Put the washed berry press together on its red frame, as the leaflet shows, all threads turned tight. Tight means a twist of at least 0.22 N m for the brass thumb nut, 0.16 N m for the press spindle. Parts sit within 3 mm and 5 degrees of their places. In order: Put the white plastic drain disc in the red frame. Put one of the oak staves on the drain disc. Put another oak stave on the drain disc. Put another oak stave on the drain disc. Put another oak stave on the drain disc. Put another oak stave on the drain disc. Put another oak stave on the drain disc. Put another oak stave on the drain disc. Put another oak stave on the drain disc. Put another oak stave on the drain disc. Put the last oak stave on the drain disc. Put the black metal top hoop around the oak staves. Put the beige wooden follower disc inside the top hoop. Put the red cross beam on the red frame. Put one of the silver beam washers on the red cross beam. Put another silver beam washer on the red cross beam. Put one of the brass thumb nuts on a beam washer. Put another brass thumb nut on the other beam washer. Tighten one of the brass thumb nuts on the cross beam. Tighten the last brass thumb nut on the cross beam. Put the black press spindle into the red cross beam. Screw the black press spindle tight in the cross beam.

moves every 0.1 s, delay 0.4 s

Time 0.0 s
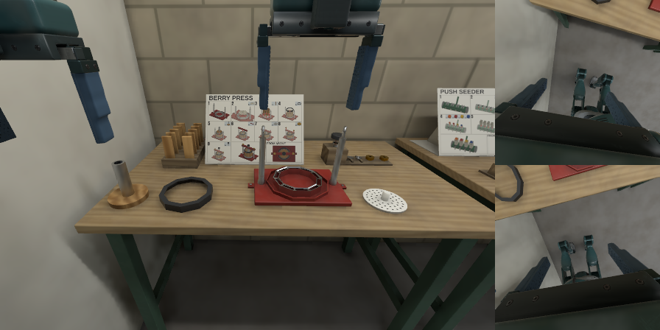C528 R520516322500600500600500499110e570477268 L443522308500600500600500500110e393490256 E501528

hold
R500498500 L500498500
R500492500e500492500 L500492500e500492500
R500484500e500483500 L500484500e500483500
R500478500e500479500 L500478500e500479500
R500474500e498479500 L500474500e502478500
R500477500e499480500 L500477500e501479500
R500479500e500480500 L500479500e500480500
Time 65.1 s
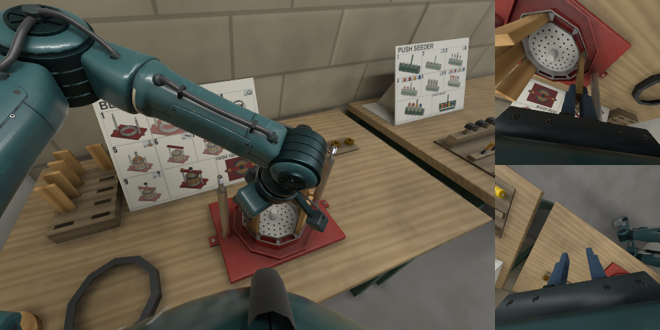C543 R631554326499600500462500408033e629520254 L502593316475592532422500438009e446518314 E505543

L500500500500500500518
hold
hold
hold
hold
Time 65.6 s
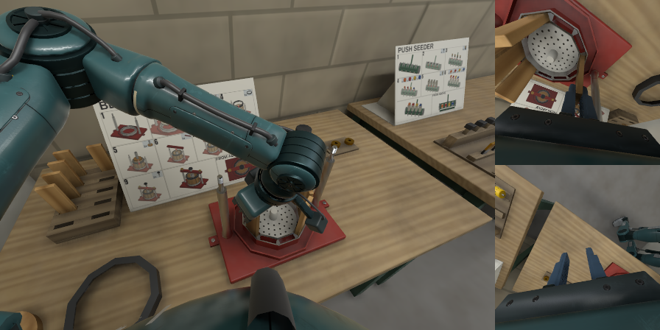C543 R631554326499600500462500408033e629520254 L502594316476592532422500438009e446518314 E505543

hold
L500493500
L500482500
L499467500e494480494
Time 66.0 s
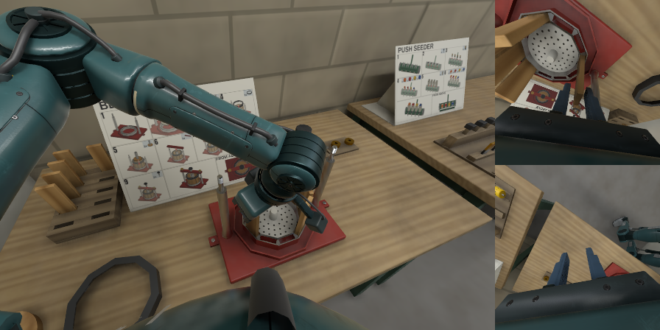C543 R631554326499600500462500408033e629520254 L502594316476592532422500438027e446518314 E505543

L499454500e491473491
L497446500500499500500e489472489
L493442501500498500500e487473487
L482450502500494500500e479476487
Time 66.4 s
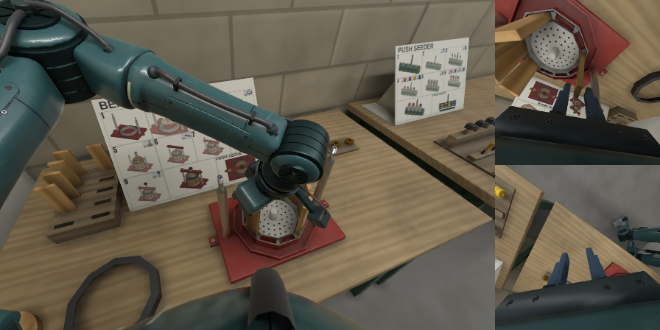C543 R631554326499600500462500408033e629520254 L502588316476592532421500438027e445516313 E505543

L465467503500489501500e468475483
L450484505500485501500e458483483
L443496506500483500500e451498487
L440505507500482500500e450507488
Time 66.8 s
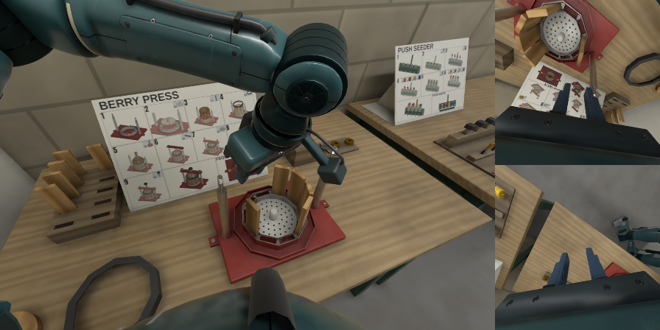C543 R631554326499600500462500408033e629520254 L499564316475592531423501436027e440504308 E505543

L440511507500482501500e450511486
L441513506500482501500e453515484
L441514506500482501500e453517481
L441514506500482500500e457520479
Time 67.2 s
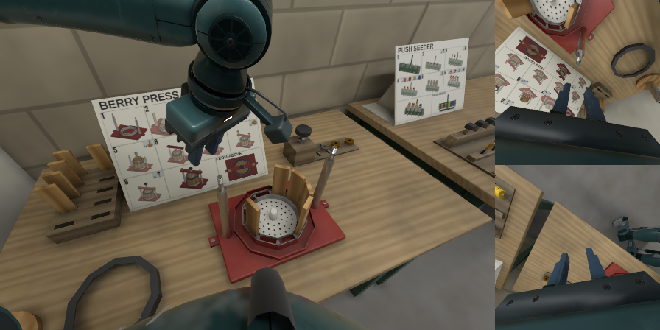C543 R631554326499600500462500408033e629520254 L477558318469592525440501420027e423498302 E505543

L441514506500482500500e459521476
L441514506499482501500e463522475
L441514506500482501500e468522474
L442514506500482501500e471522473
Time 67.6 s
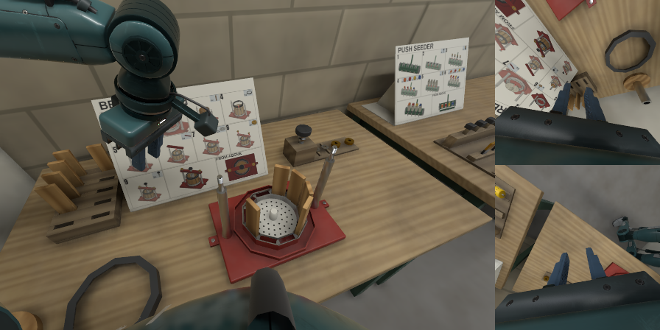C543 R631554326499600500462500408033e629520254 L450564321463592515464501407027e401504294 E505543

L442514506500482501500e475521474
L441514507500483501500e479520475
L441514507500483501500e483518477
L442514507500482500500
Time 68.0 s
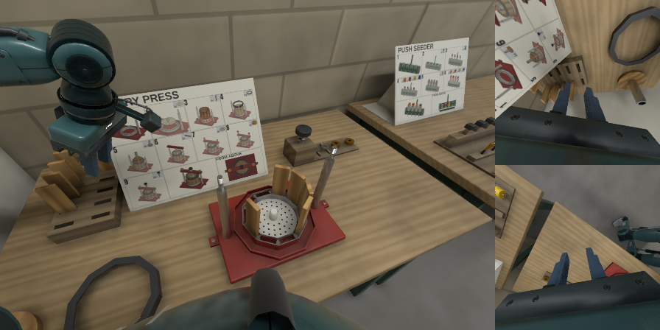C543 R631554326499600500462500408033e629520254 L424570323460592504491500400027e384514283 E505543

L443515507500482500500
L455524505500486501500
L476538503501493501500
L492540502501498501500
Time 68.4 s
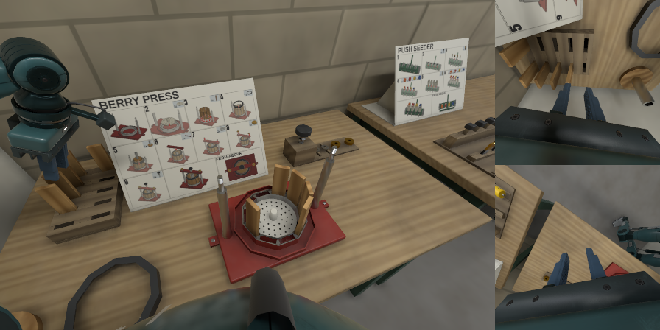C543 R631554326499600500462500408033e629520254 L398576326461592492518500402027e374523271 E505543

L498530501
L500517501
hold
hold
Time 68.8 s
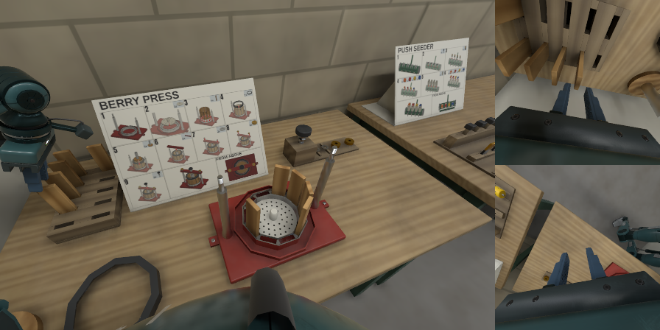C543 R631554326499600500462500408033e629520254 L382590327463592486535499406027e371529267 E505543

hold
hold
L500500500500500500473
hold
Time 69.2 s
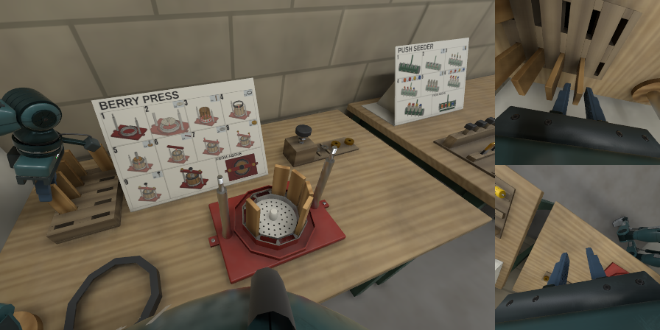C543 R631554326499600500462500408033e629520254 L382596327462591486535500406027e372531268 E505543

hold
hold
hold
hold
L500499500
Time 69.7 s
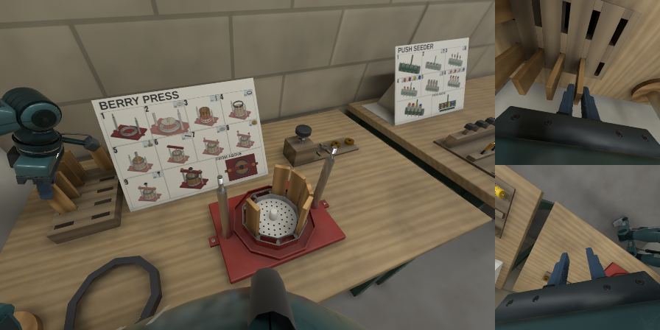C543 R631554326499600500462500408033e629520254 L382596327462591486535500406010e372531268 E505543

L500491500
L500480501
L500470500
L503464500
L517467500500495500500
L533474500499489500500e510483517
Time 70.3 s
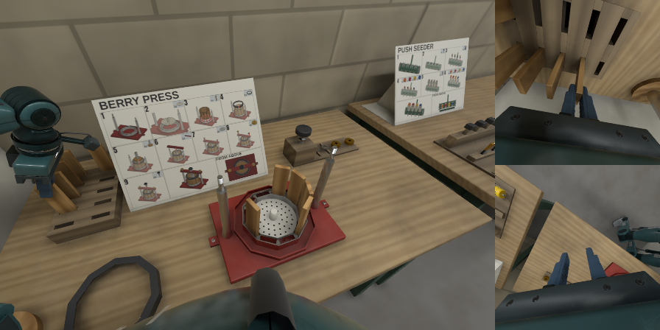C543 R631554326500600500462500408033e629520254 L382594327462591486535500406009e372531268 E505543

L546483500499485500500e516481526
L553490500499484500500e519483529
L555492500499483499500e522487531
L555492500499482499500e523486528
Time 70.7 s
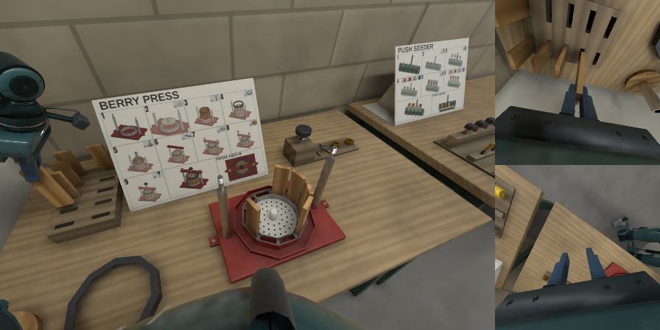C543 R631554326500600500462500408033e629520254 L385580327463592485538500407009e372528268 E505543

L556491500499482499500
L556490500499482499500e528483525
L556491500499483499500e531480523
L556491502500483499500e532483522
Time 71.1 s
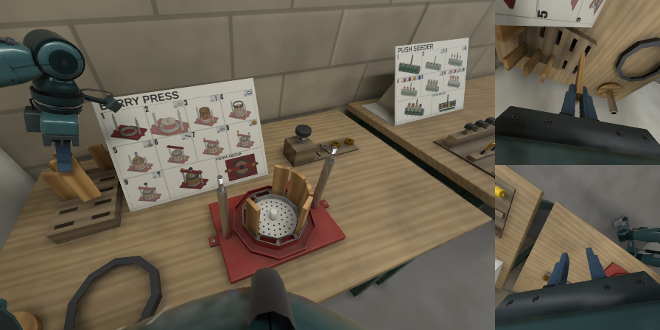C543 R631554326500600500462500408033e629520254 L407574327467591476559500419009e380521281 E505543

L556491502500482499500e532489521
L556492502500482499500e533492520
L556493502500482500500e534493518
L556493502500482500500e536494517
